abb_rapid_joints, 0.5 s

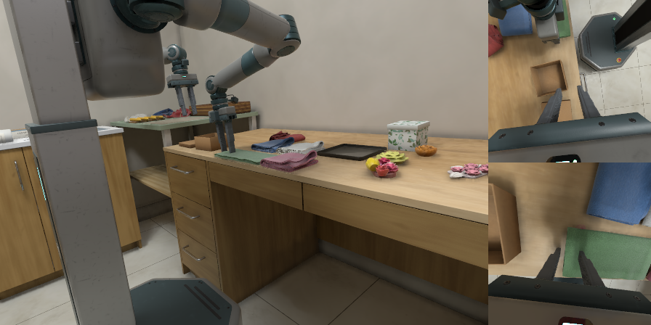R joints 84 -5 -111 96 83 -77 104, 447 115 746, 0 -13 -99, 0 -99 13, 45. L joints 79 77 -83 133 93 -79 -35, 416 338 900, 0 -21 -98, -100 0 0, 40. Torso joints 667. Base. Camera -209 -832 962, 59 77 -23, 78 -62 -9
T_ROB_R: MoveAbsJ [83.6,-5.5,-111.3,96.0,82.5,-77.2,103.9], vmax, fine, tool0;
T_ROB_R: g_MoveTo 45.5;
T_ROB_L: MoveAbsJ [79.5,76.9,-83.0,132.9,92.7,-79.5,-34.9], vmax, fine, tool0;
T_ROB_L: g_MoveTo 39.5;
Set_torso [667.1];
Set_base [0.0,0.0,0.0];

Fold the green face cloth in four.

T_ROB_R: MoveAbsJ [83.5,-5.2,-111.7,96.3,82.6,-77.7,103.9], vmax, fine, tool0;
T_ROB_R: g_MoveTo 40.5;
T_ROB_L: MoveAbsJ [79.5,76.8,-83.0,132.9,92.7,-79.5,-34.9], vmax, fine, tool0;
